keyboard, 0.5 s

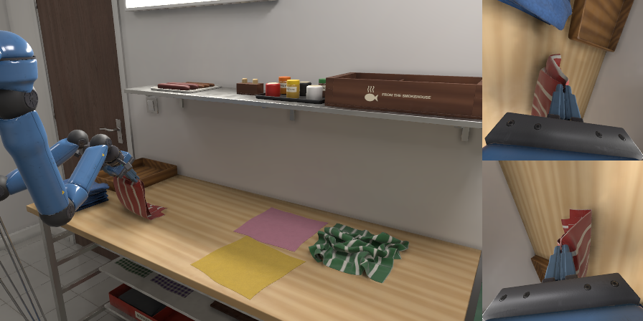R -440 538 1484, 33 79 52, -46 62 -64, 3. L -556 538 1563, 33 79 52, 47 -62 64, 3. Base. Camera 724, -1 30 95, 100 2 0

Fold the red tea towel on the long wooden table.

R> a35 f57 s50 k2 j1 x1 L> a34 f58 s49 k2 j1 x3
